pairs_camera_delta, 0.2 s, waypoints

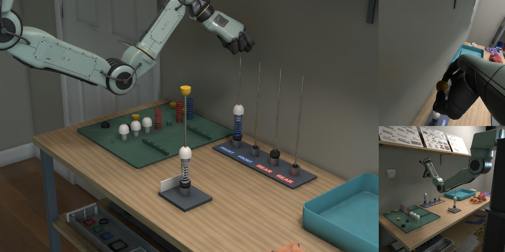R 166 -251 2012, 32 64 69, 75 27 -60, 11, tips 22 35 128, 24 77 130, 8 54 75, -13 51 67. Base. Camera 947, 1 -92 -40

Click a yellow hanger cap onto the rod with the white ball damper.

position x=+7 y=+3 z=+10 rotation rx=+0.1 ry=+0.0 rz=-0.1 grip=-11 thumb thumb_x=+1 thumb_y=+16 thumb_z=-7 index index_x=+3 index_y=-17 index_z=-8 middle middle_x=+0 middle_y=+0 middle_z=+0 ring ring_x=+0 ring_y=+0 ring_z=+0 | base forward=+0 left=+0 turn_left=+0.0
